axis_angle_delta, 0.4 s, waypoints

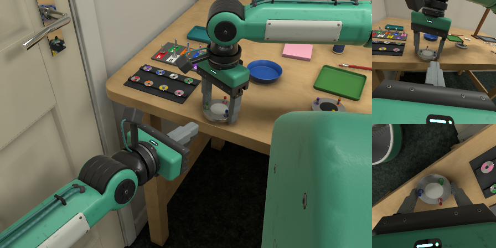R 410 -508 816, 0 1 -100, 94 -33 -1, 74. L 407 -379 854, -15 -97 -17, -99 15 1, 0. Camera 146 62 1339, 39 -63 -68, -85 -52 0

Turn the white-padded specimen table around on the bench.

right position: 0.0 0.0 -0.4; rotation: -0.18 -0.19 -0.97 0.2; gripper: 6.4
left position: 0.0 0.0 0.0; gripper: 0.0
